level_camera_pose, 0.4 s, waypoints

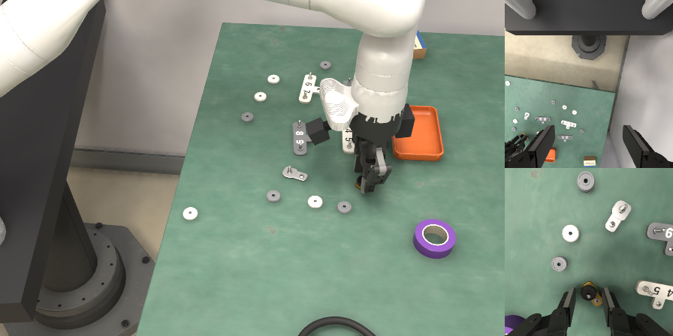R 155 694 617, 0 100 0, -12 0 99, 36. L -113 407 950, 0 100 0, -3 0 100, 85. Camera 730, -2 74 67, 100 3 0
R539674404500600500488500599036 L472602488500600500497500600085

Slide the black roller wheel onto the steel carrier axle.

R539675404500600500488500599036
